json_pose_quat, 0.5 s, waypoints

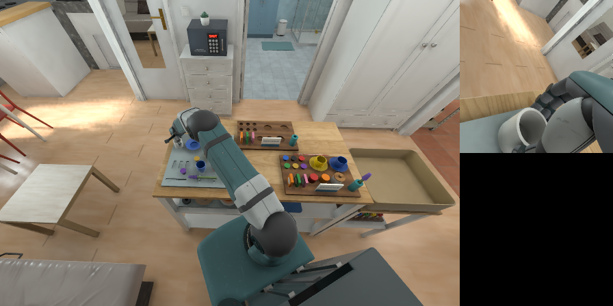R 766 156 861, 2 1 -100, 98 19 2, 49, tips 15 15 124, 21 79 125, 4 79 126. Base. Head -24 53. Camera 8 143 1644, 55 -24 -80, -40 -91 0
{"arm": {"position": [0.766, 0.156, 0.861], "rotation": [0.005, 0.636, 0.772, 0.008], "gripper": 0.049, "thumb": [0.015, 0.015, 0.124], "index": [0.021, 0.079, 0.125], "middle": [0.004, 0.079, 0.126]}, "base": [0.000, 0.000, 0.000], "head": [-0.416, 0.920]}

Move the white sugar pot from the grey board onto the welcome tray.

{"arm": {"gripper": 0.031, "thumb": [0.015, 0.024, 0.124], "index": [0.021, 0.074, 0.124], "middle": [0.005, 0.075, 0.125]}}
